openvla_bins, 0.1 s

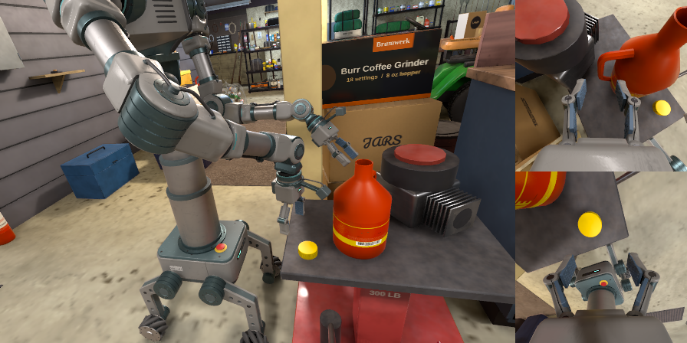R 98 140 716, 13 89 44, -54 44 -72, 82. L 290 -44 821, 65 74 -20, -66 40 -64, 49. Base. Camera 577, -12 -89 -44

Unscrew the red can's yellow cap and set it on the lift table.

128 128 128 128 128 128 219 128 128 128 128 128 128 130 128 128 128
